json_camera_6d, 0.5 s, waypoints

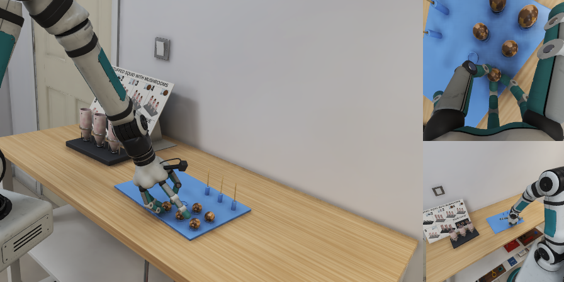R -128 174 1022, 29 84 46, -89 41 -19, 23, tips 0 -19 147, 111 -36 131, 12 16 147, -11 15 147, -112 -37 130. Base. Camera 1372, 11 -94 -34
{"arm": {"position": [-0.128, 0.174, 1.022], "rotation": [0.348, 0.357, -0.867, -0.891, 0.415, -0.186], "gripper": 0.023, "thumb": [0.000, -0.019, 0.147], "index": [0.111, -0.036, 0.131], "middle": [0.012, 0.016, 0.147], "ring": [-0.011, 0.015, 0.147], "little": [-0.112, -0.037, 0.130]}, "base": [0.000, 0.000, 0.000]}

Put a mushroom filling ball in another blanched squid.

{"arm": {"position": [-0.143, 0.112, 1.029], "rotation": [0.349, 0.358, -0.866, -0.890, 0.417, -0.186], "gripper": 0.008, "thumb": [0.000, -0.010, 0.142], "index": [0.100, -0.033, 0.139], "middle": [0.008, 0.012, 0.144], "ring": [-0.007, 0.009, 0.143], "little": [-0.100, -0.033, 0.139]}, "base": [0.000, -0.001, 0.000]}
